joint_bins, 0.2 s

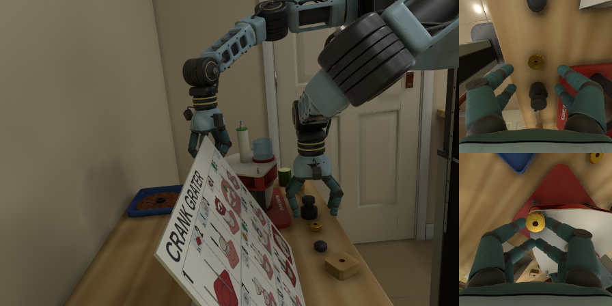R joints 91 8 -117 62 -76 67 9, 547 -45 157, 0 0 -100, -74 -67 0, 23, tips 19 -20 131, 19 20 130, -19 6 127, -19 -6 127. L joints 67 27 -110 110 -122 71 86, 318 58 49, 0 0 -100, 99 -11 0, 66, tips 18 41 131, 19 -41 131, -19 -41 131, -19 41 131. Torso joints 808. Base. Camera 481 814 414, 2 -96 -27, -99 0 -10

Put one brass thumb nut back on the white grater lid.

126 121 126 114 134 129 210 19 128 128 128 128 128 128 128 128 128 128 128 128 128 128 128 128 128 128 128 152 128 128 128 128 128 128 128 128 128 128 128 128 128 128 128 128
